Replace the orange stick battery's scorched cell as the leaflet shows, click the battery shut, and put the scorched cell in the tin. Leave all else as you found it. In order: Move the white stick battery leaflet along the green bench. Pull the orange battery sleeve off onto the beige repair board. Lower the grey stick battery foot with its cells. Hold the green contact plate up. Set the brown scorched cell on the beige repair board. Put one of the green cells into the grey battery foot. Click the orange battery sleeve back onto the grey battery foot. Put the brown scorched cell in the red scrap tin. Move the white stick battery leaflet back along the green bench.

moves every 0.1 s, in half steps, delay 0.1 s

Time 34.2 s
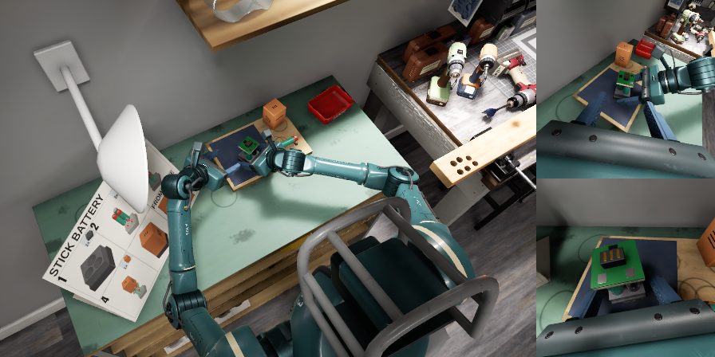C561 R497780421439565546561500580074e603743379 L484749402551553568580501439066e461757298

R558460465490476484500 L521510530494502504500
R555466477491466487460 L534514545490502507500
R538476494495452496460 L539516553488502508500
R522484510497444505460 L538518551490502508500
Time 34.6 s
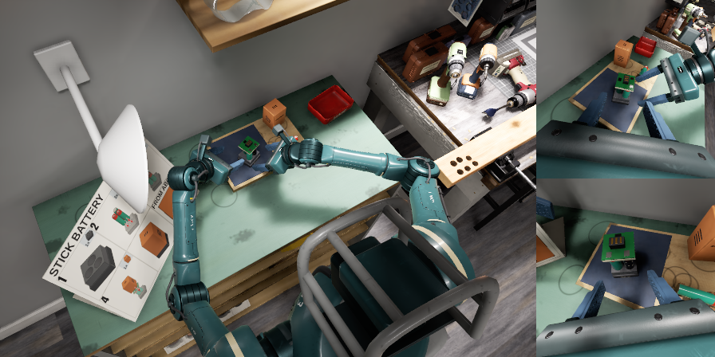C561 R508772415439573531545499589074e615734381 L488751407551557565579500438063e463754304

R515488525498442508466 L533518544492502507500
R512490532500442509500 L527520537493502506500
R511490534502440510500 L525522531
R511492534501440512500 L522524528
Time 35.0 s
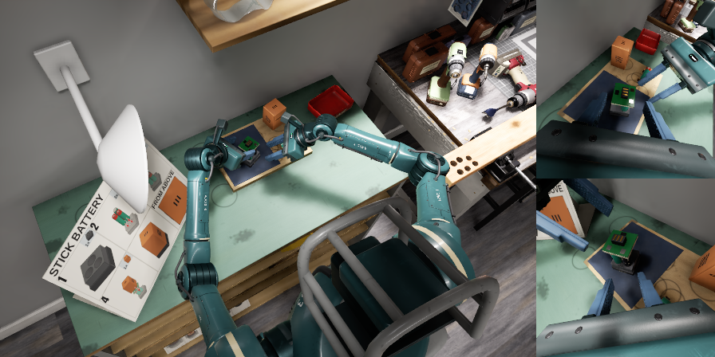C561 R512769420429570501504502600037e617730382 L495755418549564560577500437063e468746314

R510492527500450509500 L519524525
R506494516501464507500 L517522521500500500478
R503498508501482503500 L510512511
hold
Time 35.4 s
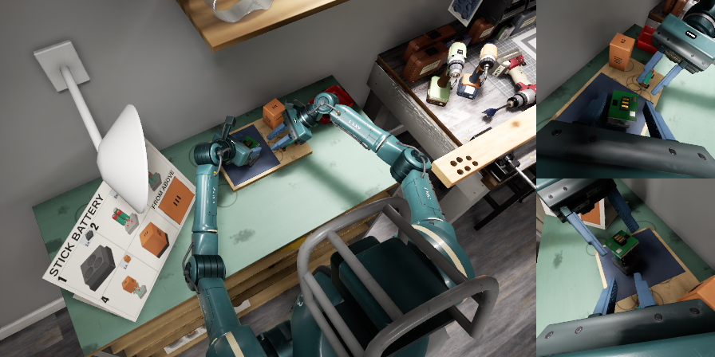C561 R514767426428565475467500594030e605730384 L500761423549564559577500437060e473743317

hold
hold
R502500501
hold
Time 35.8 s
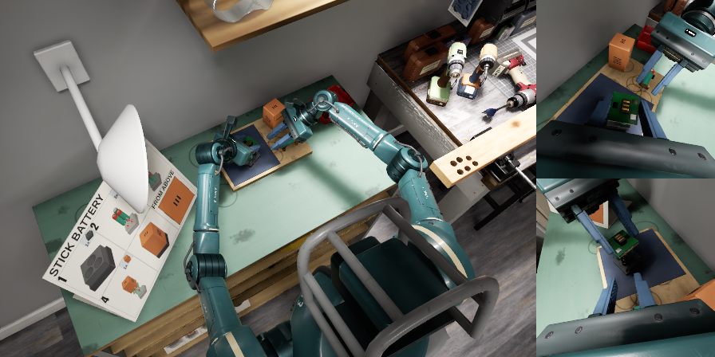C561 R514768426429565473465500594030e603730385 L500761424549564559577500437046e473743318

hold
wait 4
L500486500500498500500
R498500499 L499472497e501496503
R484504497 L489472486e494504495
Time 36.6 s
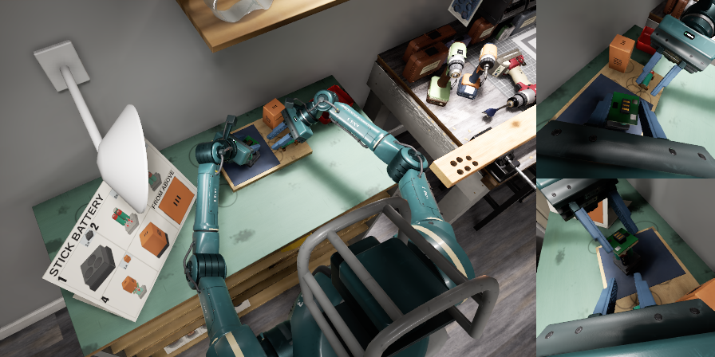C561 R514768426429565473465500594030e604730385 L500759424548564560578500437046e473743318

R470508493499498502500 L479480475
R462510491 L469488463500498500500
R462510491502498501500 L467490458
R469508490502498501500 L469494461
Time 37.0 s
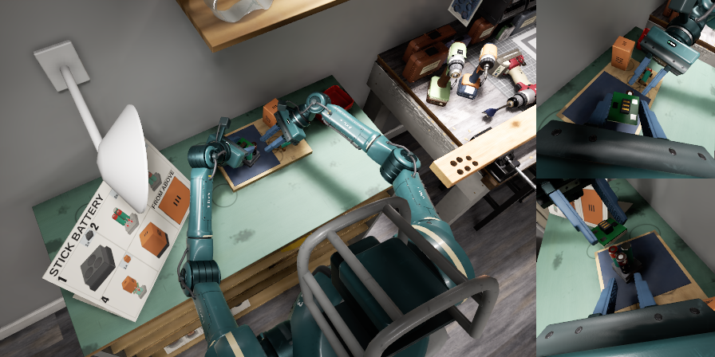C561 R508769424428564472464500593030e599731385 L495755417547564560579500438046e469746314

R476506491 L475494468
R477506492 L486498482
R481504493
R488502497 L500500500
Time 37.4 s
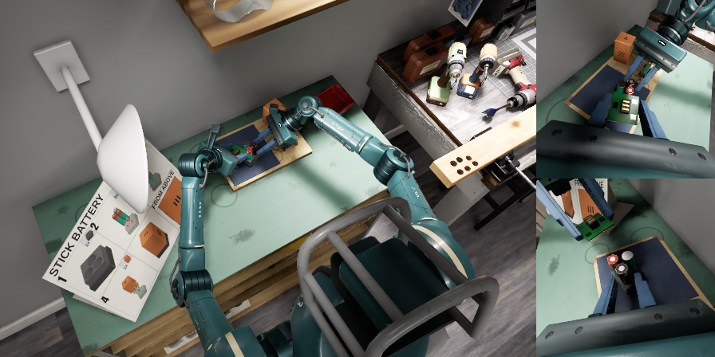C561 R502771422428564472463500593030e595731384 L490754412548564560579500438046e464749309

R496500498
hold
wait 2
R500500500500500500470
hold
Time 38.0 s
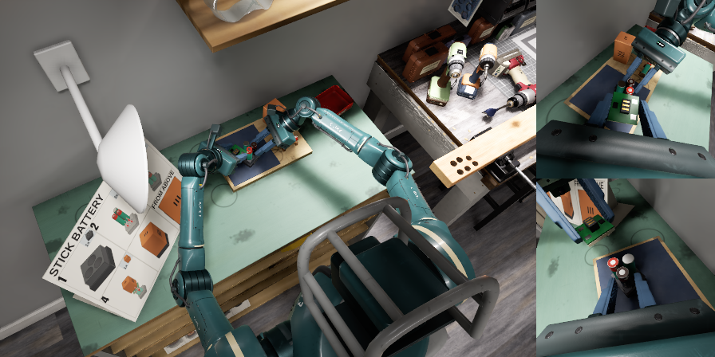C561 R501771422428564472464500593030e594731384 L490754412548564560579500438046e464749309

hold
hold
hold
hold
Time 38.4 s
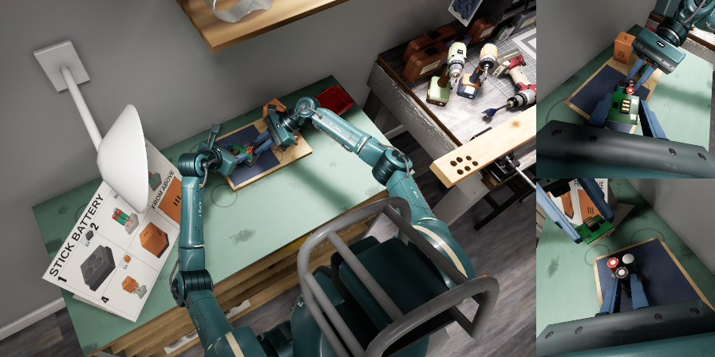C561 R501771422428564472464500593017e594731384 L490754412548564560579500438046e464749309

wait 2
R500480500
R502462501
R509456504
R518462508498500499500
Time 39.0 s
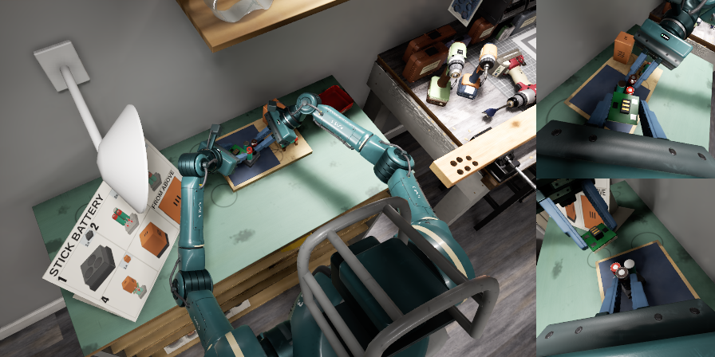C561 R502766422428564472464500593017e595730385 L490754412548564560579500438046e464749309

R536476512496502498500
R546488515493508497500
R535496510477524492500
R518500504462540482500
